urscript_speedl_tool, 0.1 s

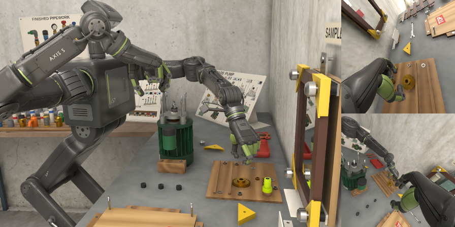R -60 143 826, 10 97 23, 96 -15 23, 43, tips 15 18 124, 24 75 125, 6 76 126, -10 40 66, -22 40 60. L 204 407 903, 0 100 1, -29 -1 96, 21, tips 16 -21 106, 17 -72 107, 6 -43 74, -10 -40 66, -22 -39 60. Base. Camera 487, -1 25 97, 100 5 0

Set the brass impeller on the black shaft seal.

speedl(in_tool([0.000, 0.000, 0.000, 0.00, 0.00, 0.00]), a=5) # right
rq_move(142) # right
set_thumb([0.000, 0.000, 0.000]) # right
set_index([0.000, 0.000, 0.000]) # right
set_middle([0.000, 0.000, 0.000]) # right
set_ring([0.000, 0.000, 0.000]) # right
set_little([0.000, 0.000, 0.000]) # right
speedl(in_tool([-0.001, -0.011, 0.080, 0.00, 0.00, 0.00]), a=5) # left
rq_move(195) # left
set_thumb([0.000, 0.000, 0.000]) # left
set_index([0.000, 0.000, 0.000]) # left
set_middle([0.000, 0.000, 0.000]) # left
set_ring([0.000, 0.000, 0.000]) # left
set_little([0.000, 0.000, 0.000]) # left
set_base([0.000, 0.000, 0.00])
